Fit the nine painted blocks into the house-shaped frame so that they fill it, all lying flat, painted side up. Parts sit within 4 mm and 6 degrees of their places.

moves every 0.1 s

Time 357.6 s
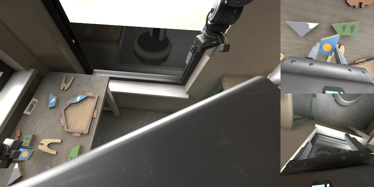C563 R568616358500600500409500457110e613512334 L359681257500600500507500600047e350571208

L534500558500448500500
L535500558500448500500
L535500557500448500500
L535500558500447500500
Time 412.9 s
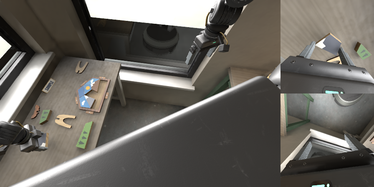C563 R568616358500600500409500457110e613512336 L375680269500600500447500585077e351578227

B547499481
B536499485
R500499499 B522500490
R501498497
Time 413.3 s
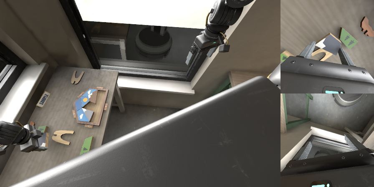C563 R568617358500600499409500458110e614512333 L375680269500600499447501585077e353577222

hold
hold
hold
hold
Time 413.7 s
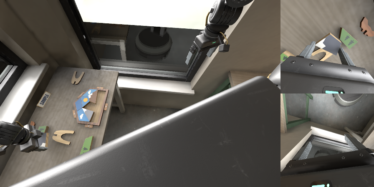C562 R568616359500600500410500457110e613512336 L375680270500600500447500584077e352578224

L499501502
hold
hold
hold
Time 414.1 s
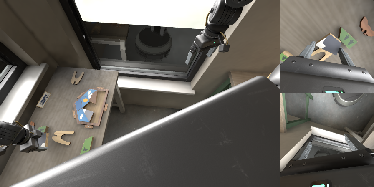C563 R568616358500600500409500457110e613512334 L375680270500600500447500585077e352578223

hold
L506500507500508500500
L512500515500517500500
L521500524500527500500
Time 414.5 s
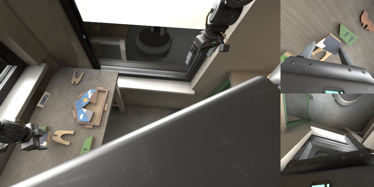C563 R568616358500600500409500457110e613512335 L377680272500600500456500590077e353578226

L528500530500535500500
L533500536500542500500
L535499541500546500500
L536500540500547500500e523501550
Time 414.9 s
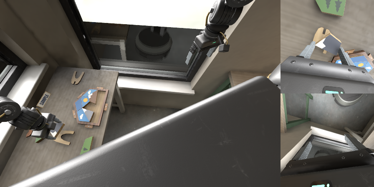C563 R568616358500600500409500457110e613512335 L389680287500600500511500599077e359581243

L537499541501548500500e526498551
L536500540501548500500e529497549
L536500540500547500500
L536499540500547500500
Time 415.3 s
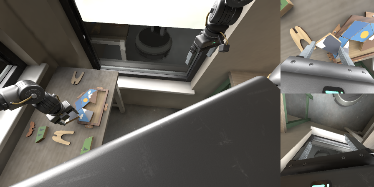C563 R568616358500600500409500457110e613512335 L403680304500600500572500570077e370580264

L535499540501547500500
L531502535501542500500
L526505529500534500500
L519506521500525500500
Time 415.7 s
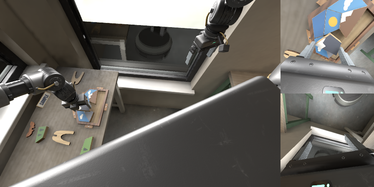C563 R568616358500600500409500457110e613512334 L416681319500600499598500518077e384579279

L512506513501517500500
L506506506501508500500
L501506501
hold
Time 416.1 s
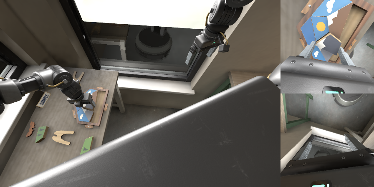C563 R568616358500600500409500457110e613512335 L419684323500600500600500503077e389580283

L499501500500500500500
L500500500
hold
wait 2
L500500499
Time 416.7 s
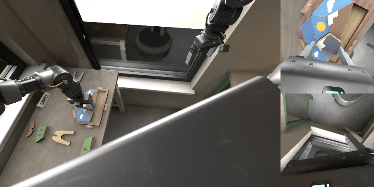C563 R568616358500600500409500457110e613512335 L419684323500600500600500503077e389580282

L500501498
L500503498
L500504499
L500507500
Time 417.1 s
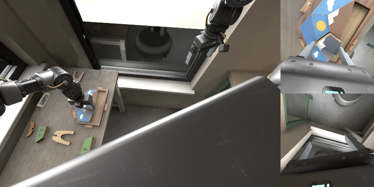C563 R568616358500600500409500457110e613512335 L419685322500600500600500503077e389581282

L500509501
L500509500
L499506500
L498504500
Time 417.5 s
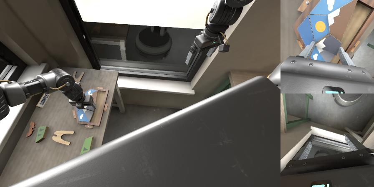C563 R568616358500600500409500457110e613512335 L419688322500600500600500503077e390583282

L498503500
hold
L499503499
hold
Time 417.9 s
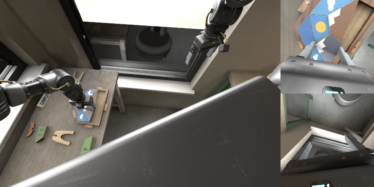C563 R568616358500600500409500457110e613512335 L419689322499600500600501503077e390583282

hold
L499500499
L499498499
L498498500500500499500
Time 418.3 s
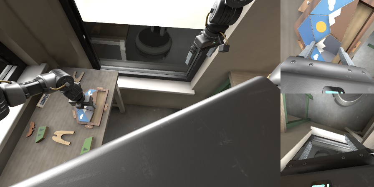C563 R568616358500600500409500457110e613512335 L419689322500600500600500503077e390583282

L499499500
L500501500
L501503500
L501503500
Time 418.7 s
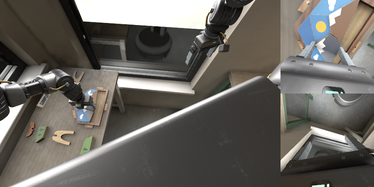C563 R568616358500600500409500457110e613512335 L418689322500600500600500503077e390583282

L500502500
hold
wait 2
L500500500500500500510
L500500500500500500509
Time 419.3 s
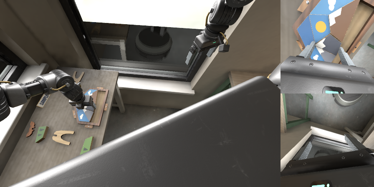C563 R568616358500600500409500457110e613512335 L418690322500600500600500503077e390583282

hold
hold
hold
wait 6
L500489500
